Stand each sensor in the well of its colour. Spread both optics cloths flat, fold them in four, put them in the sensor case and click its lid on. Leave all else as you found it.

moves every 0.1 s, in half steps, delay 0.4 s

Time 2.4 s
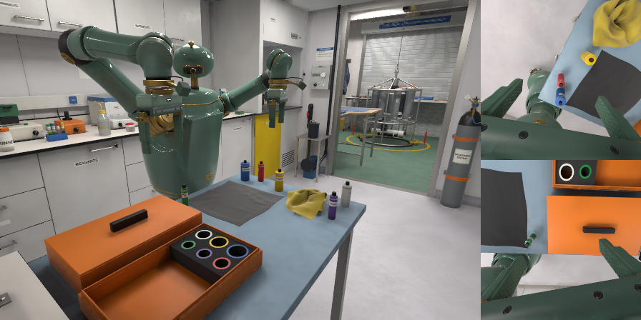C517 R452541412501600500461500408110e388479447 L533541499500600500461500408110e534499570

hold
R499494502 L497494501
R497484501e497484501 L497482501e488472504
R497468503e496468500 L497466501e479452504
R495454502e496456500 L497452503499500497500e475442503
R495446502499500497500e497454503 L497446503e476444501
R500446500e496456500 L499446502e478446500
R500454500500500500500e497456497 L500454500e481454499
R500458500e501454496 L500458500e486458498
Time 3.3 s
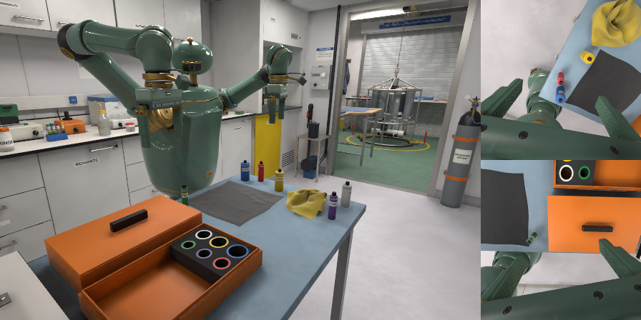C517 R452536413501600500461500408110e388476447 L533536499500600500461500408110e532493571

R500456500e499454497 L500456500e486456498
R500454500e499454497 L499456502e486456498
R499456502e499454497 L499456502e486458498
R500456500e499456497 L500456500e488460497
R500458500e500458496 L500460500e488462497
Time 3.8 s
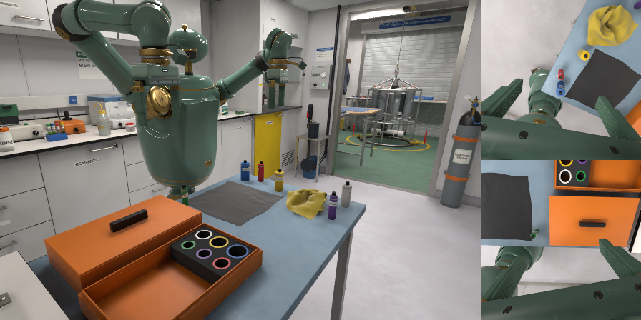C517 R451523412501600500461500408110e387464447 L533523500501600500461500408110e527480571

R500460500e500460496 L500462500e489462496
R502464501e500460494 L502464501500500500500e491464496
R502472501e499464491 L502472501e494470498
Re499482491
R500496500500500500500 L501498498499500502500
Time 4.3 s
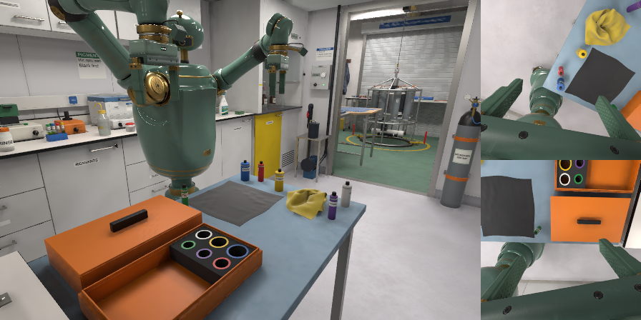C517 R451512412501600500461500408110e387452446 L533512500501600500461500408110e523469570

R500500500
L500496500500500500500
hold
R499498502 L497498503500500500460
R512506513e501506492 L495510513500500500460
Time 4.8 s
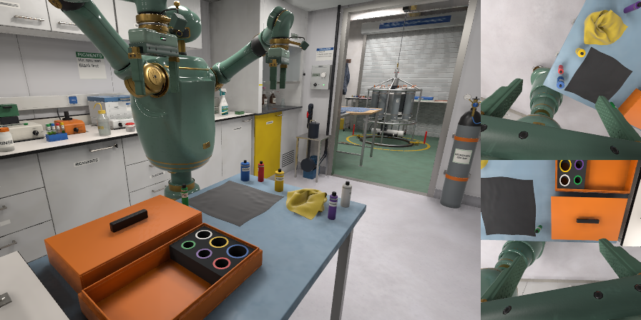C517 R452508412501600500461500408110e387446445 L533508499500600500461499408110e522464570

R527518530499500497500e499516482 L491526529500500500460
R544530550496500494500e500530468 L485544548500500500476
R556536564495500491500e510526470 L477558562
R564542571496500490500 L473564571
R565544574497500490500 L473568573
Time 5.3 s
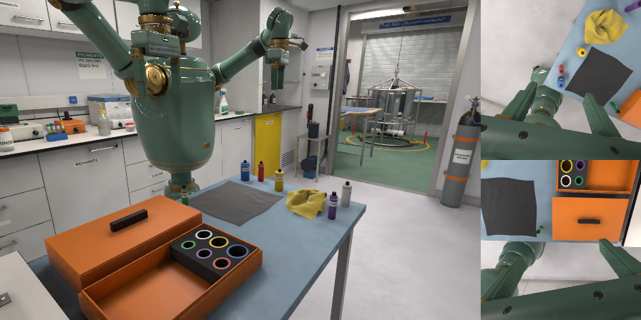C517 R453509414501600500461500408110e387446444 L532510501500600500461500408069e523464571

R566546576497500490500e550496483 L475570574
R568546577496500488500e556502477 L473570573
R569546575496500488500e568498482 L473570573
R567546574496498488500e575500485 L473568573
R567546574496498488500e583510482 L473570573
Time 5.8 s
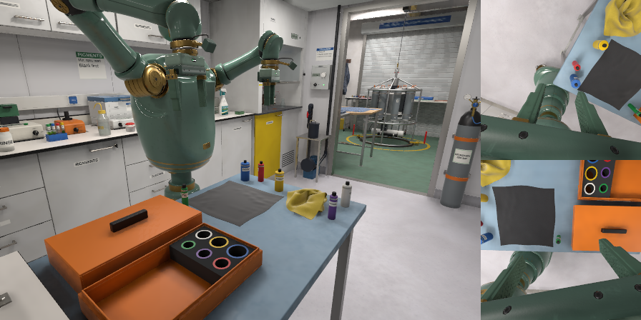C517 R469520431508600496461499408110e392449438 L526526517500600499461500408046e531468587

R567544574496500488500e590520480 L473570573
R567544574498500488500e597524485 L473568571
R567546574498500488500e603528492 L473568573
R567546574496498488500e607534498 L473568571
R569546575496498488500e611542504 L475566568
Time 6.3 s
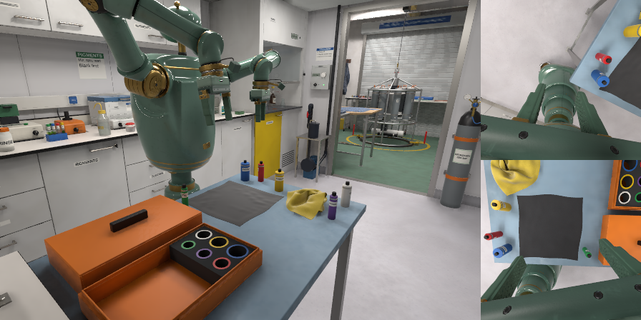C517 R486532450517598491461499408110e412449434 L519545536500600500461500408046e536476604

R567546574498500488500e608550509 L480552555501502498500
R564544571498500488500e600560510 L484536539
R553536560497498490500e583572503 L488520523502500501500
R539526544499498493500e558580491
R521514523e532564489
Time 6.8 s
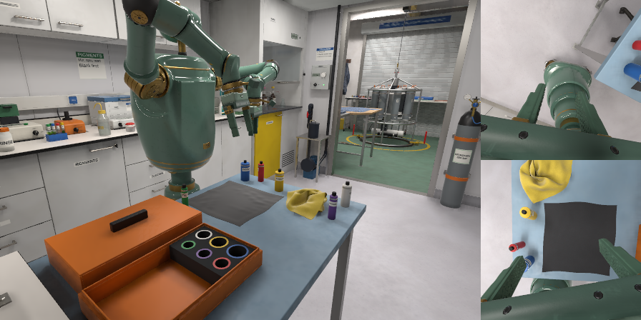C517 R504544469526596488461499408110e439456433 L513562554500600500461500408046e538487618

R508506507 L498500499
hold
hold
hold
R499500502
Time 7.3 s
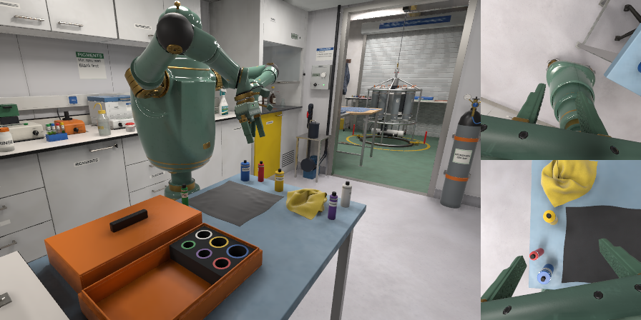C517 R514551481530594487461500408110e458473434 L511566558500600500461500408046e538491622

B500499499
B501493494
B502484487
R498500495501500498500 B503475478
L499498493 B503466470
B503458464
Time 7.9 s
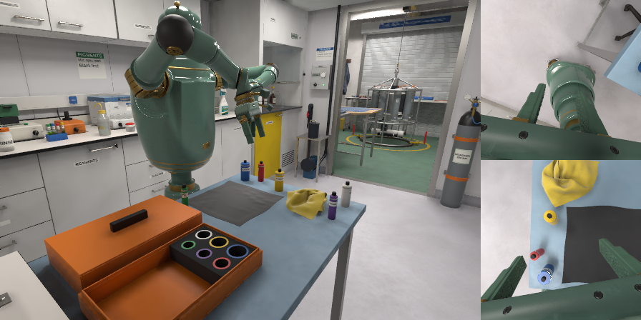C517 R514551481531594487461500408110e458474433 L511566558500600500461500408046e538491621

B504451458
B505445453
B505441449
B504437445
B504436444
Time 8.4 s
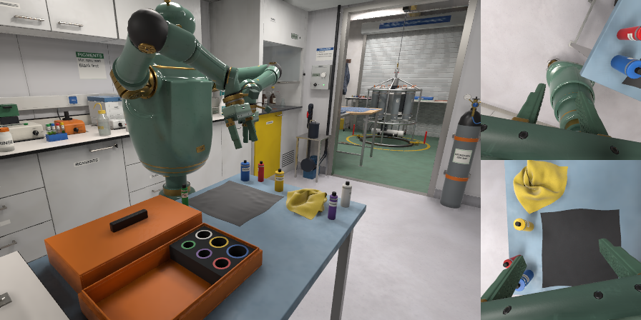C517 R503551460530594484453500412110e443474417 L507566537500600500453500412046e538491598

B505435445
B505436446
B504439448
B504444452
B504450457
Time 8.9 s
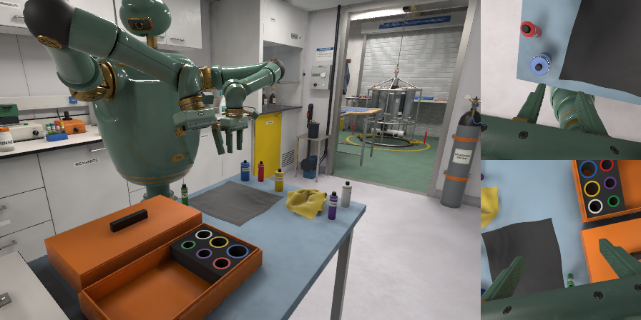C517 R473551419527594479438500422110e406474388 L491566494500600501438500422046e534491548

B504458463
B504465470
L501500503 B503474478
B502484486
B501493493
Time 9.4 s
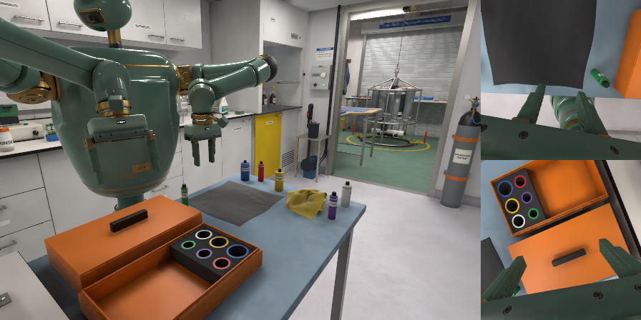C517 R437551384523594475425501434110e365474366 L468566455500600501425501434046e520491501

hold
hold
hold
hold
hold
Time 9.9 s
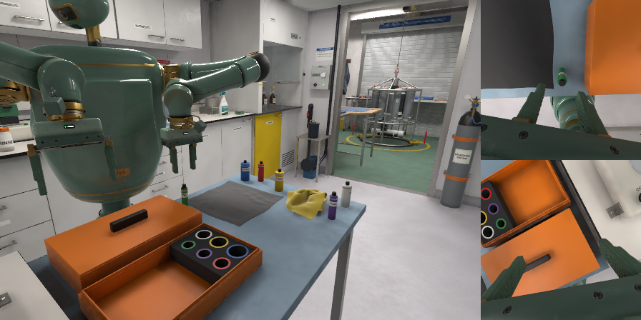C517 R421551372521594473420501440110e348474360 L457566440500600501420501440046e512491482

hold
L499518502
L497536501
L496548500
L496552500
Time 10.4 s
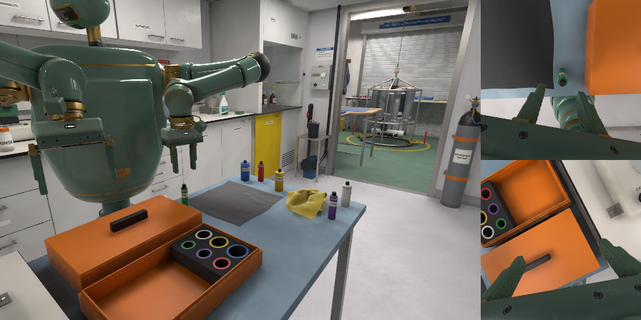C517 R421551372521594473420500440110e348474360 L457566441500600500420500440046e512491482

L497554503
L497552503497500501500
L497548501
L497540501
L497522501
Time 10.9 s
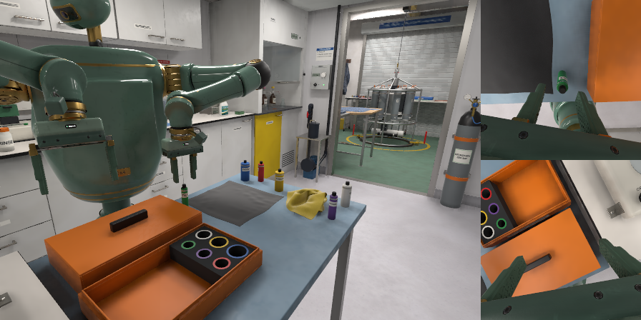C517 R421551372521594473420500440110e349474360 L457576441500600501420501440046e512498480

hold
hold
hold
L500498500500500500469
hold
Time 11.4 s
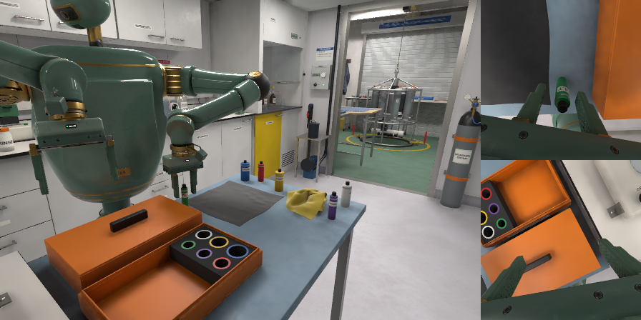C517 R421551373521594473420500440110e349474360 L456587441500600500420500440046e512506479

hold
hold
hold
L500500500500500500495
hold
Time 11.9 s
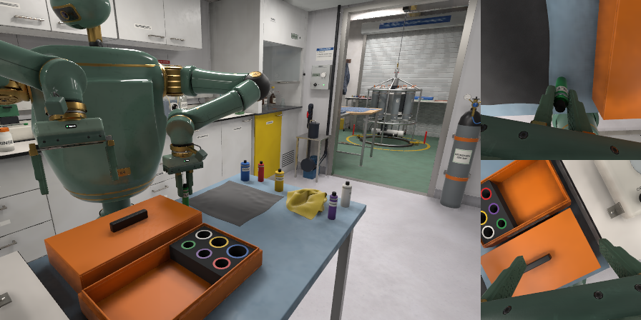C517 R421551373521594473420500440110e349474360 L456587441500600500420500440019e512506479

hold
L500476500
L500448500
L500418500
L500406494
L508422460
L515450426
L521476401
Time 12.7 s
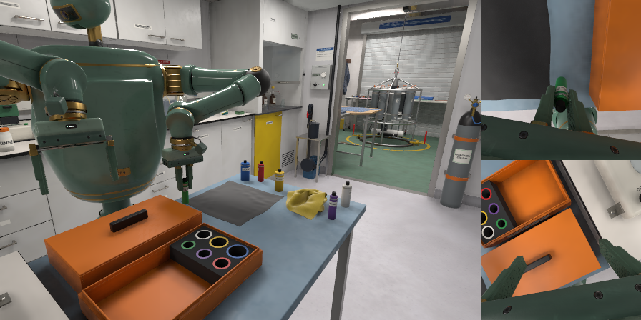C517 R421551372521594473420500440110e349474360 L456580441500600500420499440019e512502480

L524490391
L522498390
L522500390
L522500390
L524500391
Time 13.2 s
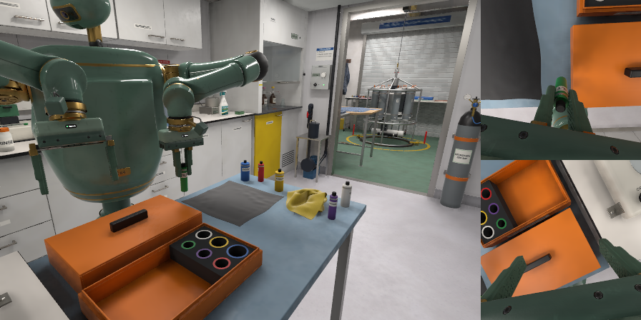C517 R421551372521594473420500440110e349474360 L460565425499600501420500440019e510490475

L525500389
L523502395
L519514409
L514528428
L509540461
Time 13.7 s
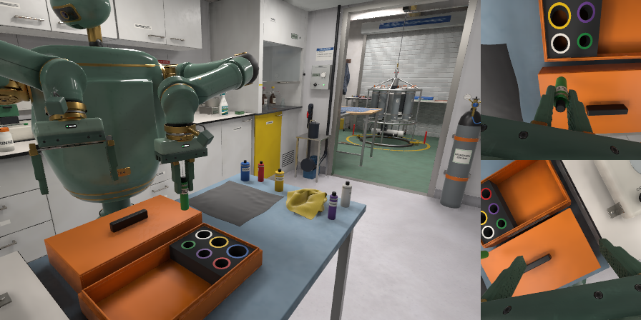C517 R421551372521594473420500440110e349474360 L466565396499600501420500440019e501493459

L504542484
L503528499
hold
hold
L500500500
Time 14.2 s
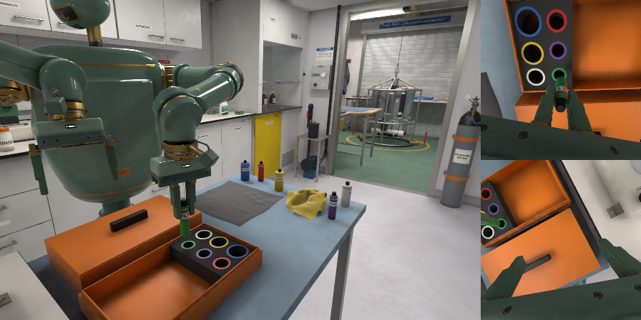C517 R421551372521594473420500440110e349474360 L470571378499600500420500440019e490501446

hold
L499500502
hold
hold
L503504503
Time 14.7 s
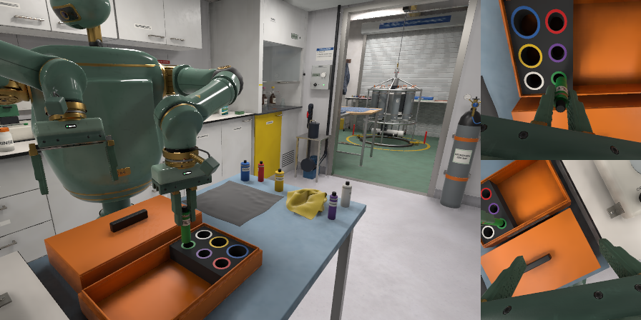C517 R421551372521594473420500440110e349474360 L470574378500600500420500440019e490503446

L506510507
L504514506
L501516503
L499522502
L499528502
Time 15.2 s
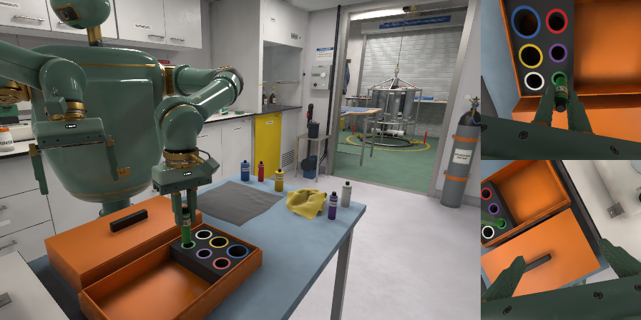C517 R421551372521594473420500440110e349474360 L471575378500600500420500440019e490503446

L500530500
L500530500
L497524501
L497514501
L499506502
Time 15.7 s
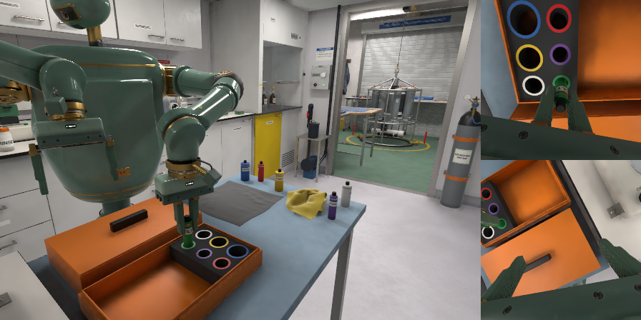C517 R421551372521594473420500440110e349474360 L471580379500600500420500440019e490506446

hold
L500500500
hold
L500500500500500500510
L500500500500500500508
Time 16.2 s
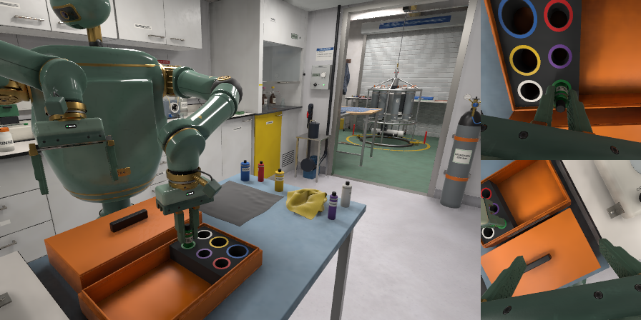C517 R421551373521594473420500440110e349474360 L471585379500600500420500440019e489510446

hold
hold
L499494502
L499476502
L501454503500500500521
L509430506
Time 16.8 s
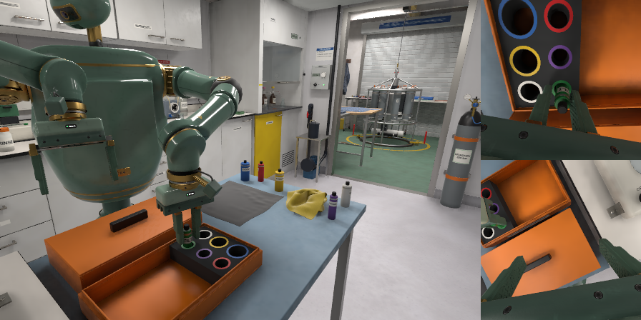C517 R421551372521594473420500440110e349474360 L471585379500600500420500440027e489510446

L523422512
L552444525497500497500
L581476539495500496500
L597496548497500497500
L600500547497500497500
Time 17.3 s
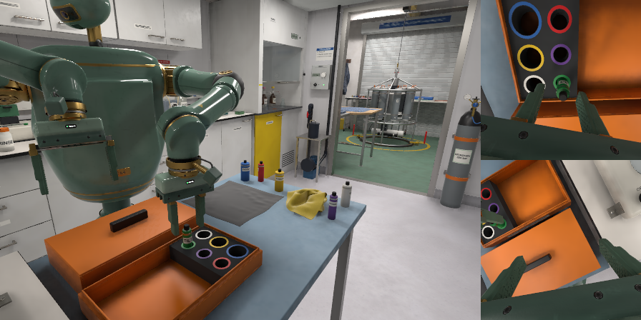C517 R421551372521594473420500440110e349474360 L472577379500600500420500440048e491505447

L596500545497500497500
L595500547495500496500
L595500547495500496500
L597500548495500496500
L597500548495500496500
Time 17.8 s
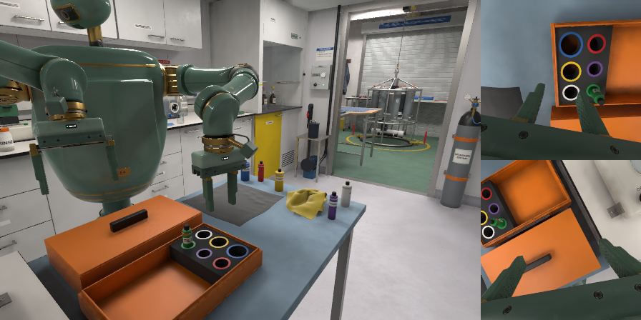C517 R422551373521594473420500440110e349474360 L492570389503600496420500440048e502501460

L597500548495500496500
L595500547495500496500
L595500547496500494500
L597500548
L598498546495500496500
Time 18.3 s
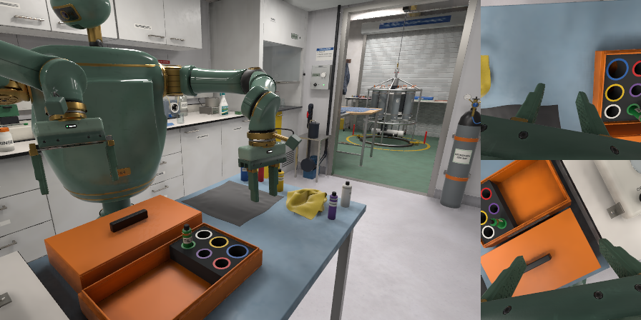C517 R421551373521594473420500440110e349474360 L517570401506600492420500440048e511503476

L595500547495500496500e506502528
L594500546495500496500
L592498545495500496500
L587500541495500496500
L570500535
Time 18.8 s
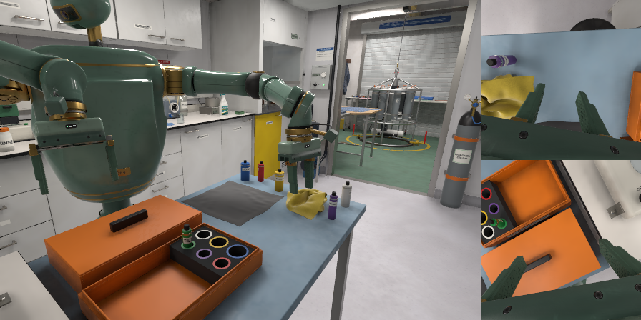C517 R421551373521594473420500440110e349474360 L542570413509599488420500441048e514505487

L549500524497500497500
L523498512
L507498503
L500498500501498498500
hold
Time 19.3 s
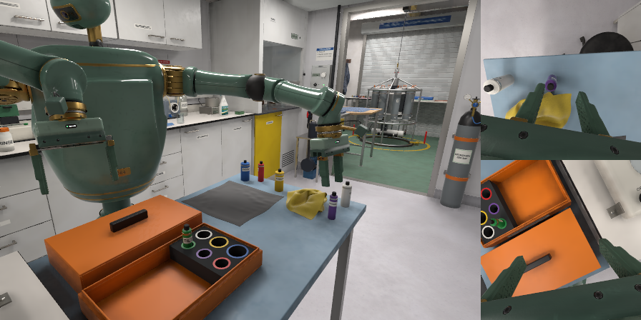C517 R422551373521594473420500440110e349474360 L565570425511598484419500441048e514507489

hold
hold
hold
hold
L498498499
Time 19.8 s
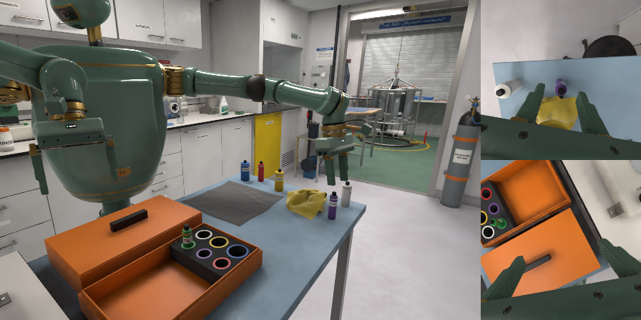C517 R421551373521594473420500440110e349474360 L568570426512598484420500440048e514507489

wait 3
L499520502
L497542501
L496556500
L496558500
L497554501498500499500
L497544501
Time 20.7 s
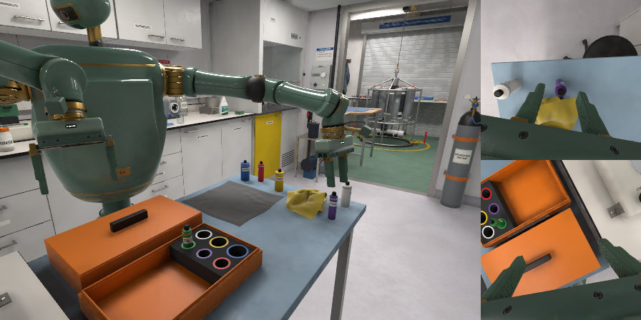C517 R421551373521594473420500440110e349474360 L568573426513598484420501440048e514508489

L497526501
hold
hold
hold
L500498500500500500469
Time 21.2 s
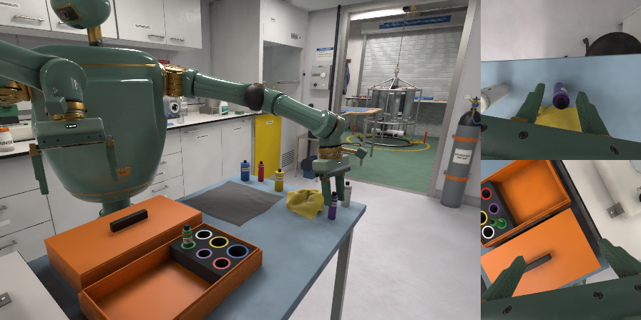C517 R421551373521594473420500440110e349474360 L567586426513598483420500440048e513515487

hold
hold
hold
hold
L499498502500500500495
hold
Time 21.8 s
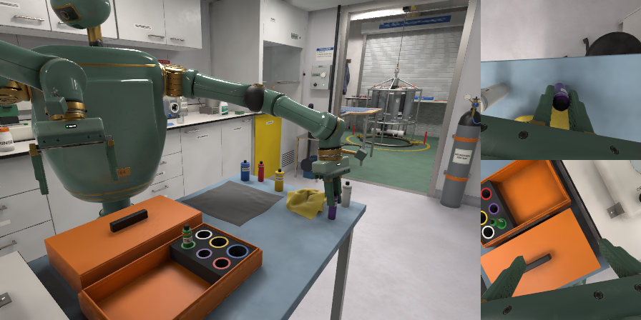C517 R421551373521594473420500440110e349474360 L567586426513598483420500440021e513516487

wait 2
L500476500
L498450499e508470512
L494422498e510456517
L484412491e509454516
L457430474
L427464456
L412488445
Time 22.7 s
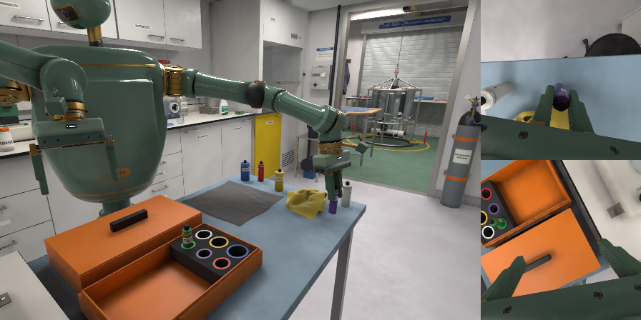C517 R422551373521594473420500440110e349474360 L567580426513598483420500440021e514513488

L407496441
L405498440
L407498443
L407498441e490490461
L407498441e487488456
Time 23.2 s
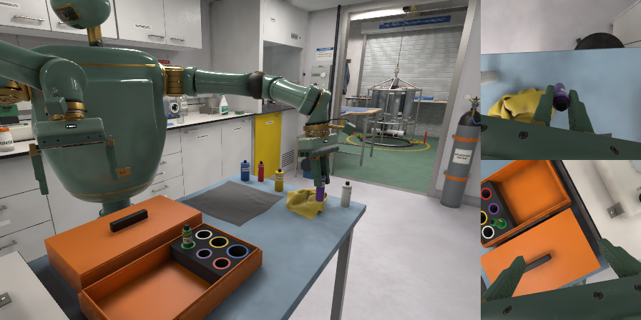C517 R421551372521594473420500440110e349474360 L552568416513598483420501440021e515505491

L407498441e484490448
L407500443
L407498443
L407498443
L408498444
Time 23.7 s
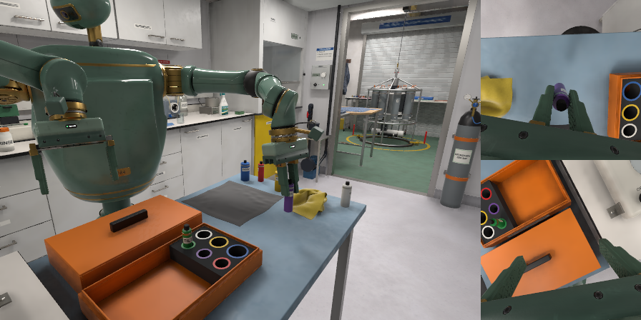C517 R421551373521594473420500440110e349474360 L528568401513598483420500440021e513503481

L408498444
L408498444
L408498444
L414502446
L422508452
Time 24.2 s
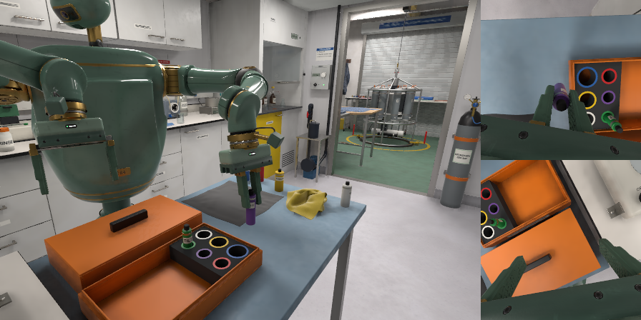C517 R421551373521594473420500440110e349474360 L504568385513598484420501440021e506502466

L448522468
L474532485
L493524497
hold
L499498502
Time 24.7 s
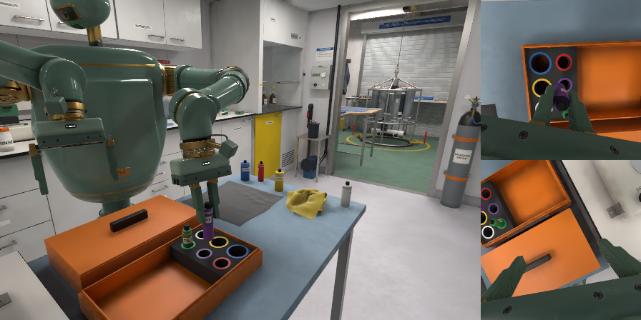C517 R421551372521594473420500440110e349474360 L482569371513598484420501440021e494503450

hold
L499500502
L504506501
L506512502e500500500
L504514501
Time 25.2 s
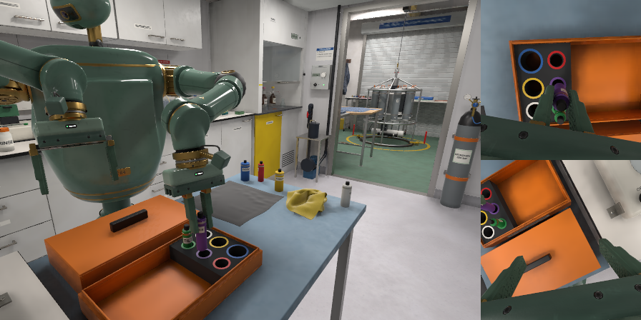C517 R421551373521594473420500440110e349474360 L480574370513598483420500440021e491506448

L500514500
L500520500
L500526500
L499530502
L499530502
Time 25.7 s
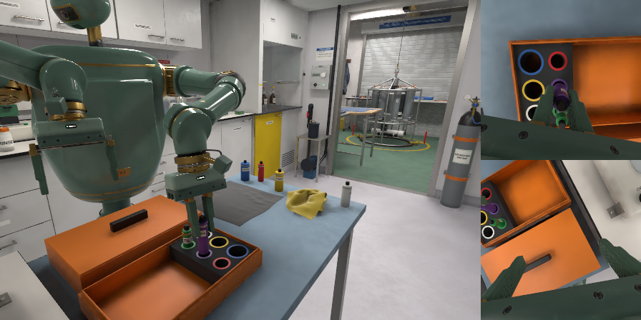C517 R421551373521594473420500440110e349474360 L481576370513598484420500440021e491506448

L499524502
L498514499
hold
hold
hold
